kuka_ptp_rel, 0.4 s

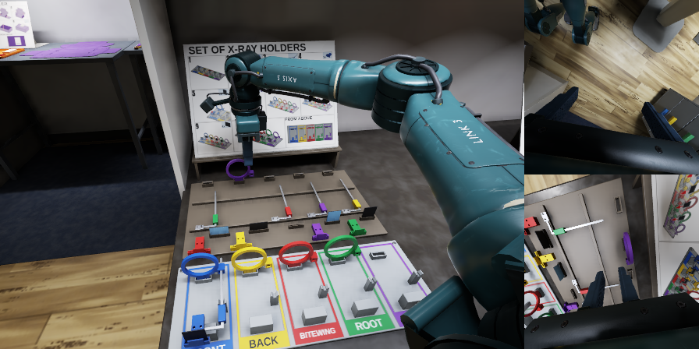R joints 100 35 -102 64 -80 88 -41, 584 -266 119, -1 0 -100, 94 -35 -1, 24. L joints 24 113 -4 125 120 -96 31, 285 379 242, 0 0 -100, 0 100 0, 110. Torso joints 276. Base. Head -29 37. Camera 105 -42 463, 70 -39 -60, -48 -87 0

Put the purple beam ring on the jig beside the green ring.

R: PTP_REL {A1 -3.09, A2 -9.31, A3 0.66, A4 -17.38, A5 0.23, A6 0.22, A7 -7.81}
